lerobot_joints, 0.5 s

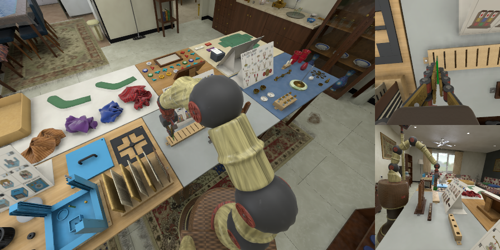R joints -32 16 33 88 1 44 -1, 485 303 115, 0 0 -100, 52 -85 0, 3. Torso joints 192. Base. Camera 4 197 877, 58 0 -81, 1 -100 0
{"j1.pos": -31.9, "j2.pos": 15.7, "j3.pos": 33.3, "j4.pos": 88.4, "j5.pos": 1.1, "j6.pos": 43.5, "j7.pos": -0.6, "grip.pos": 2, "t1.pos": 191.9, "forward.pos": 0.0, "left.pos": 0.0, "turn_left.pos": 0.0}

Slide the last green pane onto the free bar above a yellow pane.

{"j1.pos": -20.1, "j2.pos": 9.5, "j3.pos": 30.4, "j4.pos": 91.0, "j5.pos": 0.9, "j6.pos": 50.4, "j7.pos": 9.7, "grip.pos": 0, "t1.pos": 191.8, "forward.pos": 0.0, "left.pos": 0.1, "turn_left.pos": 0.0}
